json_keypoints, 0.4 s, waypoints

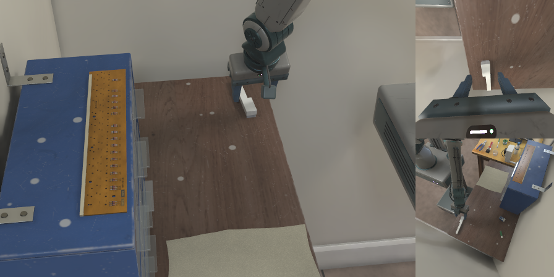R 316 422 57, 40 4 -91, -10 100 0, 59. Camera -790 608 850, 77 -6 -63, -10 -99 -2
{"arm": {"points": [267.9, 416.8, 166.3, 320.1, 382.4, 56.6, 312.3, 461.0, 56.7]}}

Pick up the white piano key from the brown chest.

{"arm": {"points": [275.1, 418.7, 143.2, 319.8, 384.4, 30.6, 312.4, 460.1, 30.3]}}
